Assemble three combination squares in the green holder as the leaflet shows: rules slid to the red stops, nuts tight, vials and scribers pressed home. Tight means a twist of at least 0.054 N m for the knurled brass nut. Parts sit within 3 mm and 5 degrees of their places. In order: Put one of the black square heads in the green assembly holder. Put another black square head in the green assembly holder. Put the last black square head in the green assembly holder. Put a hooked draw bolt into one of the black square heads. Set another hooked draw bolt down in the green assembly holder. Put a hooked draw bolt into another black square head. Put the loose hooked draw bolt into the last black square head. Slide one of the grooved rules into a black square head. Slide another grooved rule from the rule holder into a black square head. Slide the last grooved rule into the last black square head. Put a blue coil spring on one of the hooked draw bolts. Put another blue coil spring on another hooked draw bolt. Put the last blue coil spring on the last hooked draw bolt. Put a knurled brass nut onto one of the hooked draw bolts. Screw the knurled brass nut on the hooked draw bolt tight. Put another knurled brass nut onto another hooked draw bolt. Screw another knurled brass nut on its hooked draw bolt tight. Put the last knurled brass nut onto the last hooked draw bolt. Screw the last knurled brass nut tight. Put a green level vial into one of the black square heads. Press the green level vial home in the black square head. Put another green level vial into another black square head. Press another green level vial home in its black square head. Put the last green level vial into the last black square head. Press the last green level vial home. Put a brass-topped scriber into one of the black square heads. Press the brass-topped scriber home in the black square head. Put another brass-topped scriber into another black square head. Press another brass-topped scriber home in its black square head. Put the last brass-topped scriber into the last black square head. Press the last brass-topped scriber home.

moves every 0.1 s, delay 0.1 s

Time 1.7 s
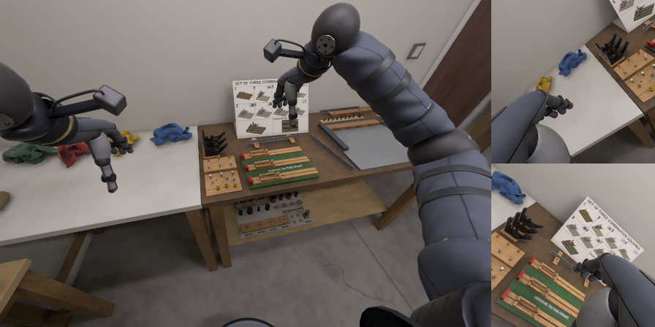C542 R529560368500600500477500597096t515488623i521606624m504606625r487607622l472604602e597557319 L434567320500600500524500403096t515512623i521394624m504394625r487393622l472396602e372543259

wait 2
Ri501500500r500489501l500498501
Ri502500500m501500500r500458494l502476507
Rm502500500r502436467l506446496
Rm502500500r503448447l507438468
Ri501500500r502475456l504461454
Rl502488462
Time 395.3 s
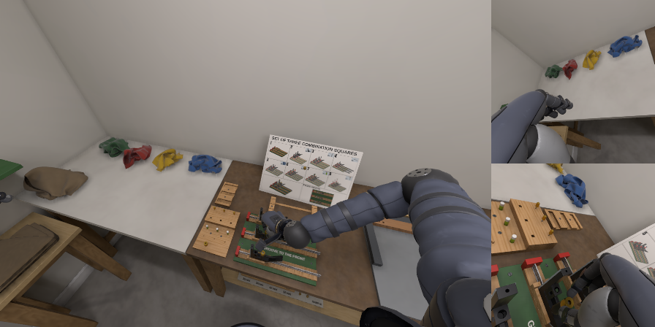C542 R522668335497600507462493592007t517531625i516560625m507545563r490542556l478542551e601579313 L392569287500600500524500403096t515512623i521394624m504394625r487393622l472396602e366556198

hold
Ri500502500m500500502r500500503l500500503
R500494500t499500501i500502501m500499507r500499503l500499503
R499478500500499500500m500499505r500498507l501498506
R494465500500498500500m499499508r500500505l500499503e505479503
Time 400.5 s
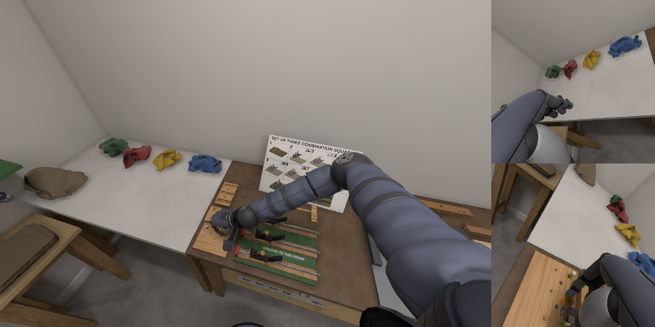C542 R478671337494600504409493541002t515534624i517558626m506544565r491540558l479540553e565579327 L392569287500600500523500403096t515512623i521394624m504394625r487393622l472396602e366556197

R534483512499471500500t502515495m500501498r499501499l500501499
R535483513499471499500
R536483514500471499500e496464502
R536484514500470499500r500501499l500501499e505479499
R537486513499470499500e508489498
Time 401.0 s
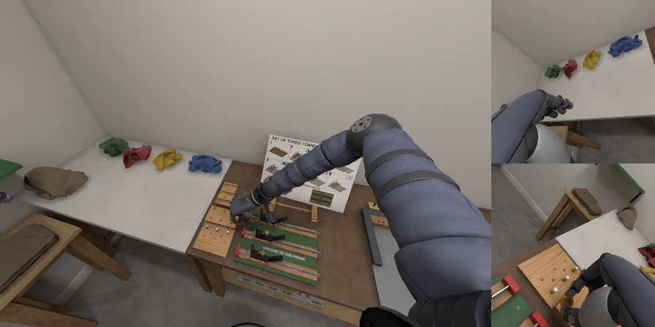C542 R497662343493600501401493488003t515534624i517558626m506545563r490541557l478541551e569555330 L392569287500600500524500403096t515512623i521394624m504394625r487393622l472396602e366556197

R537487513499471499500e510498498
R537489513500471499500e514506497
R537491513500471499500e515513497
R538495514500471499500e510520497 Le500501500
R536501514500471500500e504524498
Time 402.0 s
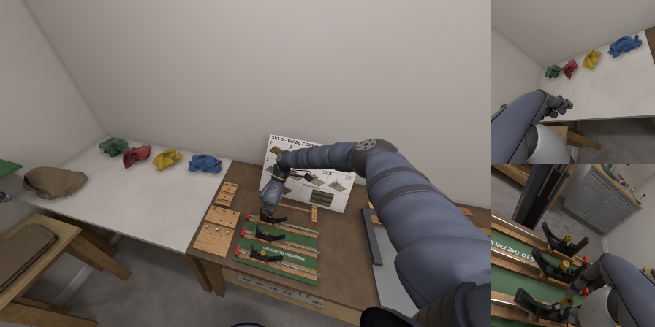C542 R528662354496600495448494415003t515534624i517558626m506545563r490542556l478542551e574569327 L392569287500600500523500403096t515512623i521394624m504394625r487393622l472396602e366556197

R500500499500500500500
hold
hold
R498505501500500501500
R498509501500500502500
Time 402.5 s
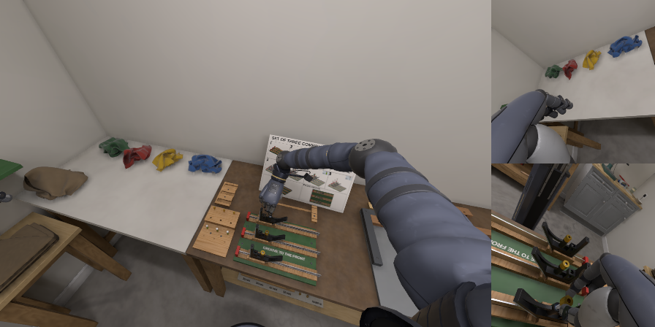C542 R528663354496600495449494414003t517534624i517558626m506545563r490543556l478542551e574569328 L392569287500600500523500403096t515512623i521394624m504394625r487393622l472396602e366556198

R499510500500500502500
R500509499
R500506500
R500504500
hold
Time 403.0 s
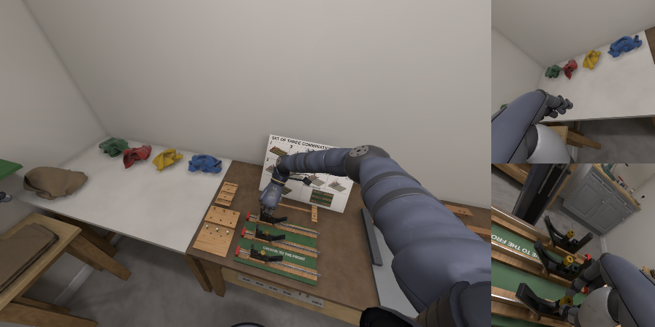C542 R527667354494600495449493414003t517534624i517558626m506545563r490543556l478542551e572573327 L392569287500600500524500403096t515512623i521394624m504394625r487393622l472396602e366556198

hold
R500500500
R500500500
R500500500500503500500
R500500500500520500500
R501500500500539500500
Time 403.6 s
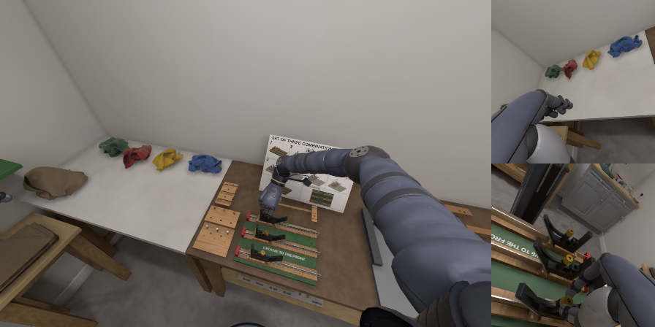C542 R527668354494600496444493417003t517534624i517558626m506545563r490543556l478542551e573574327 L392569287500600500524500403096t515512623i521394624m504394625r487393622l472396602e366556198

R502500500500548501500
R502500500500550501500
R501500500500550501500
R500500499501549500500
R500500499501549500500
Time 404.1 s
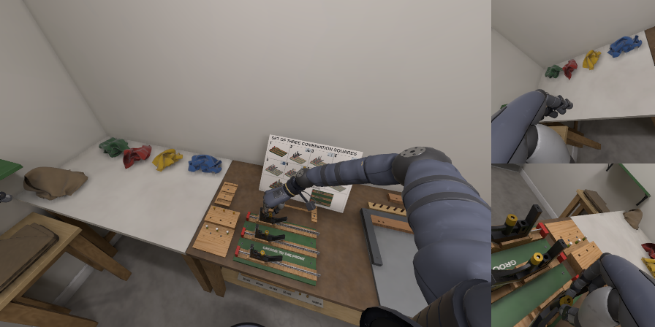C542 R527668354492600502401492492003t517534624i517558626m506545563r490543556l478542551e595569320 L392569287500600500524500403096t515512623i521394624m504394625r487393622l472396602e366556198

R499500500500549501500
R499500500500549501500e499488502
R500499500501549500500e499503500
R500500500501549499500e504523494
R500501499500550499500e503536492
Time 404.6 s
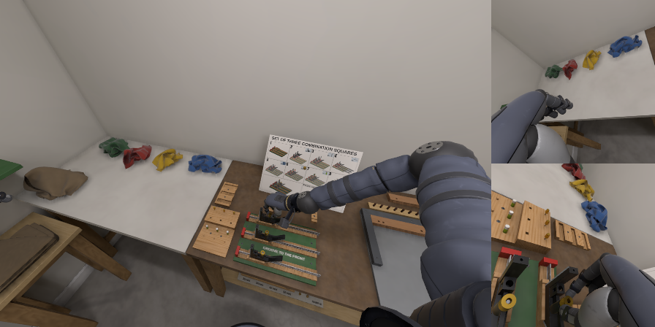C542 R528668354496600508434491575003t516533624i517558626m506545563r490543556l478542551e600564317 L392569287500600500523500403096t515512623i521394624m504394625r487393622l472396602e366556198

R500501499500549499500
R500501500500549500500
R499501500500549500500e467524512
R498501500500550499500
R498501500500550499500
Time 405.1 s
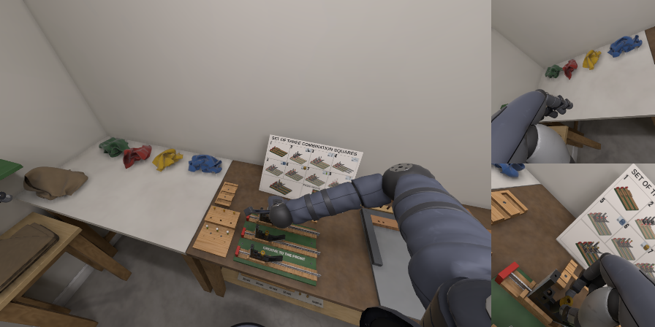C542 R528668353503600508520492598003t517533624i517558626m506545563r490543556l478542551e593579318 L392569287500600500524500403096t515512623i521394624m504394625r487393622l472396602e366556198

R498501500500549499500e460519509
R498501500500549499500
R498500501500546500500e464516504
R498501500500529500500
R499500500500510500500
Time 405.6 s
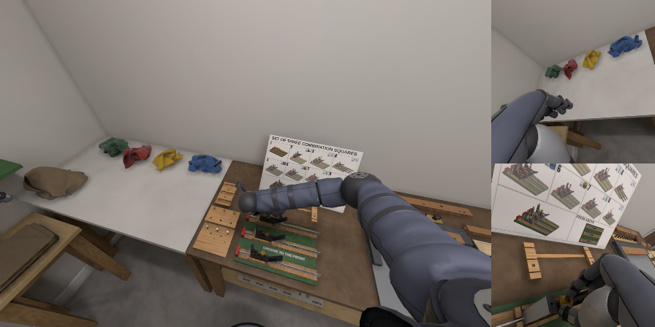C542 R528668353508600502588492547003t516534624i517558626m506545563r490543556l478542551e574590321 L392569287500600500524500403096t515512623i521394624m504394625r487393622l472396602e366556198

hold
hold
Rt502511497i501488496
Rt500504499i500496499
Rt500499500i500501500
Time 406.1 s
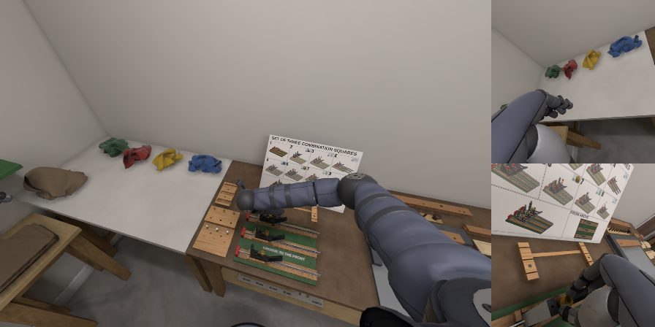C542 R528668353508600502589492544003t516533624i517558626m506545563r490543556l478542551e572591321 L392569287500600500524500403096t515512623i521394624m504394625r487393622l472396602e366556198

Rt500498500i500502500
Rt500497500i500503500
Rt500496500i500504500
Ri499505499m500501503r500499502l500498504
Rt500499500i499503499m500499504r500498506l500499503
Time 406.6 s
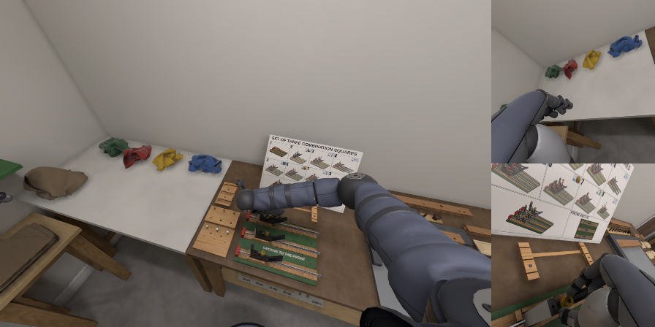C542 R528668353508600502589492544009t516529624i517563626m506545563r490543556l478542551e572591321 L392569287500600500524500403096t515512623i521394624m504394625r487393622l472396602e366556198

Rt499500500m500499505r500499504l501498506
Ri499500500m500499504l500500504
R500500500500499500500m500498505r500498503l500500503
R500500500500489500500r500498504l500500502
R500499501500479501500m500499503
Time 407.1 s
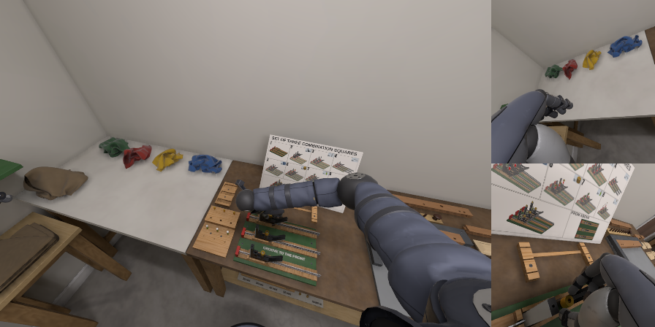C542 R528668353508600502588492547010t515529624i515565626m506543570r490540562l478540557e572591321 L392569287500600500524500403096t515512623i521394624m504394625r487393622l472396602e366556198

R501498501501474502500m500500502r500500502
R501498500501471502500m500501502r500501501l501500501e522486499
R501498500501462501500r500501501
R500498501500452501500e535477494
R501498500500447500500m500501501r500500501l500499501
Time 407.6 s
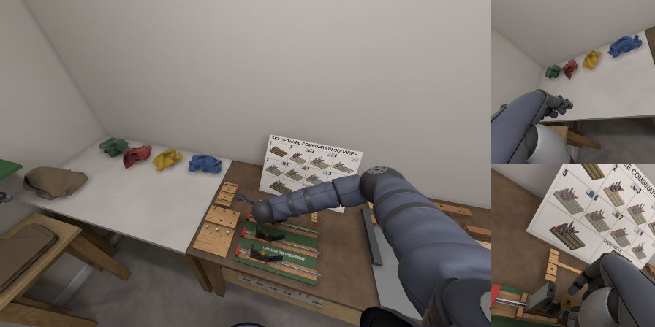C542 R528667354504600507546492588010t515529624i515565626m506543573r490540565l479540559e583584321 L392569287500600500523500403096t515512623i521394624m504394625r487393622l472396602e366556198

R501498499500447500500e539473488
R501498499500447500500
R500497500500446501500
R500498500499446501500
R500499501500446501500
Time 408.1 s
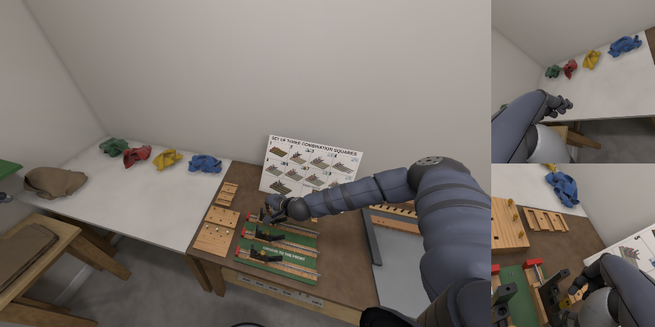C542 R527667353497600506450493586010t515529624i515565626m507543574r490540566l479539560e602571315 L392569287500600500524500403096t515512623i521394624m504394625r487393622l472396602e366556198

R499498502500446501500
R500498502500446501500
R500498503500446500500e471490518 Le501500500
R499500502500446500500e477512512
R501502501499447499500e478527509
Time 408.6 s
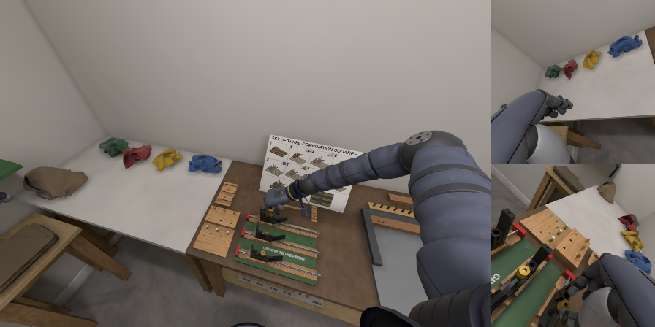C542 R527666353493600502400493502010t515529624i515564625m507543574r490540566l479539560e595559320 L392569287500600500523500403096t515512623i521394624m504394625r487393622l472396602e366555197

R502503501499447499500e471530509
R502503500500447499500
R500502500500446499500
R497501500499446500500e447520510
R497501500499446500500
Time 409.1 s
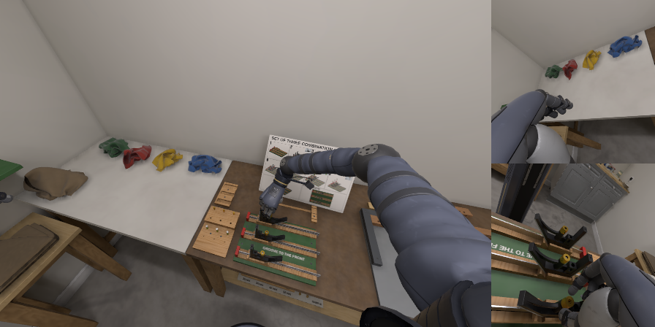C542 R528667354496600495445494417010t515529624i515565625m507543574r490540566l479539560e576572326 L392569287500600500524500403096t515512623i521394624m504394625r487393622l472396602e366555197

R498502499500446499500
R498501500500450499500
R499501500500469499500
R499500499500489500500
hold
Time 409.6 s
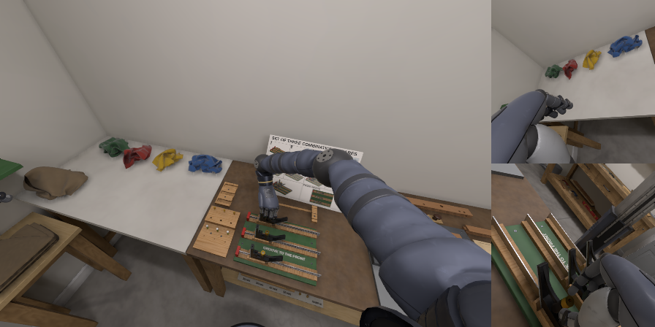C542 R528668354502600494519494402010t515529624i515565625m507543574r490540566l479539560e555577329 L392569287500600500524500403096t515512623i521394624m504394625r487393622l472396602e366555198

R500500500500500500500
Rt500504500i500496500
Rt500505500i500495500
Rt500505500i500495500
Rt500505500i501494500
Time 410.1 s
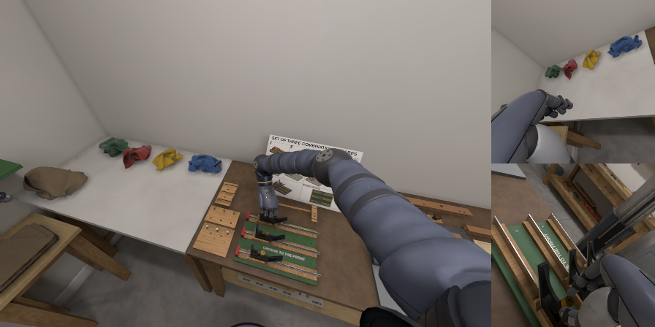C542 R527668353502600494519493402005t515532625i515561626m507543574r490540566l479539560e554577328 L392569287500600500523500403096t515512623i521394624m504394625r487393622l472396602e366555197

Rt500503499i501496499
Rt501509497i502491497m500500498r500501498l500501498
Rt501514495i502487495m500500497r500500497l501500497
Rt501515495i502487495m500500497
R500500500500504500500t502515495i502486495m500500497r500500497l501501497
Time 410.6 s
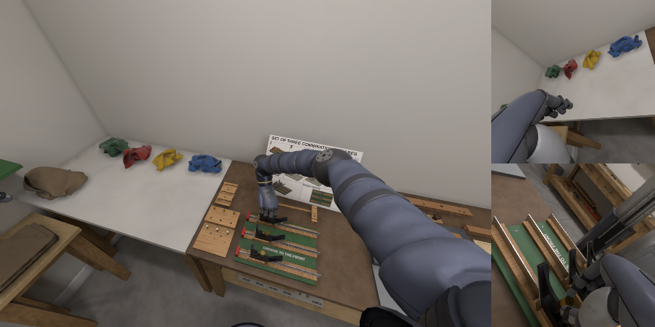C542 R527668353501600494519493402003t515534624i516559625m507544572r490540564l479539558e554577328 L392569287500600500524500403096t515512623i521394624m504394625r487393622l472396602e366555197

R501500500500522500500m500500497r500500497l501500497
R501500500500542500500m500500497
R501500500500552501500m500500497r500500497l500500498
R501500500500554501500
R501500500500554501500m500500497r499500497l500500498
